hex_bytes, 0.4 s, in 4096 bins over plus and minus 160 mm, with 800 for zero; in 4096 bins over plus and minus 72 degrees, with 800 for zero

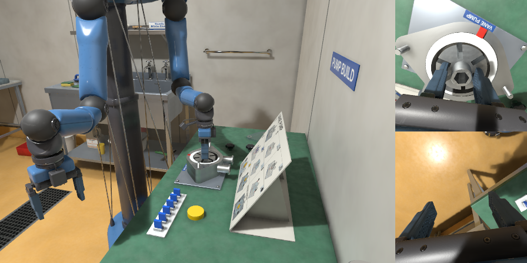R -369 436 570, 0 100 0, 69 0 72, 94. L 23 509 994, 1 100 0, 2 0 100, 46. Base. Camera 596, -1 38 92, 100 2 0

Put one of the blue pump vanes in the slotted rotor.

7B4A4086E7FF8017BC6CF7DE81A6C78008008074D0800800800
